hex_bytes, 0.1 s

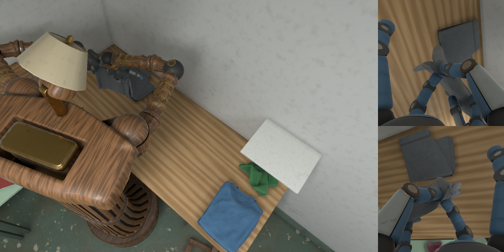R -357 1376 1153, 14 93 35, -12 37 -92, 3, tips 0 -12 174, 115 0 177, 0 11 172, -116 0 177. L -551 1376 1226, 13 93 35, 12 -37 92, 1, tips 0 9 175, 115 0 177, -2 -11 173, -116 0 177. Base. Camera 2520, 5 87 49, 100 -6 0

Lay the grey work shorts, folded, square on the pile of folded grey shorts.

800800800800800800FFF800800800800800800800800800800800800800800800800800800FFF800800800800800800800800800800800800800800800
